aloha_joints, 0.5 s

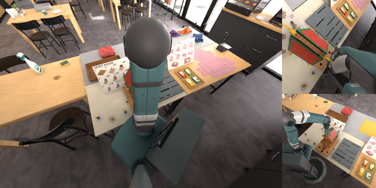R joints 47 3 122 61 73, 320 -228 337, 24 59 -77, -46 -63 -62, 0, tips 20 62 114, 23 77 98, 5 73 106. Torso joints 726. Base. Head -51 58. Camera -16 119 864, 34 -41 -85, -77 -63 0
[0.825, 0.057, 2.134, 1.070, 1.279, 0.00, 0.020, 0.062, 0.114, 0.023, 0.077, 0.098, 0.005, 0.073, 0.106, 0.726, 0.000, 0.000, 0.000, -0.886, 1.012]

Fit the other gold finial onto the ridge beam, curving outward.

[0.828, 0.072, 2.148, 1.041, 1.276, 0.00, 0.023, 0.074, 0.105, 0.023, 0.074, 0.099, 0.005, 0.073, 0.106, 0.726, 0.000, 0.000, 0.000, -0.885, 1.012]
